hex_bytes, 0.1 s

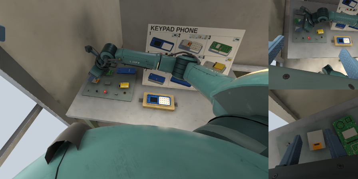R -223 433 431, -58 79 17, 29 0 96, 47. L -240 68 167, 27 68 68, 94 -3 -35, 110. Base. Head -25 52. Camera 487, 0 79 62, 100 0 0

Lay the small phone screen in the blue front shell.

7F57FB81280080080092C800800800800800800000800800800800800
